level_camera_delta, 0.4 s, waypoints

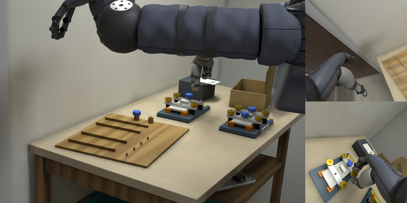R 184 470 1767, 0 100 0, 3 0 100, 18, tips 15 30 124, 24 63 125, 6 62 126, -10 43 56, -22 42 51. L -164 221 1255, 0 100 0, 95 0 -30, 96, tips 15 12 123, 21 -106 124, 4 -106 125, -13 -107 122, -28 -104 102. Base. Camera 578, 2 29 96, 100 -6 0

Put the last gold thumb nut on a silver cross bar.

R526528528500510500485t500510498i499496499m500494498r499500500l500500500 L500500500 B500500500
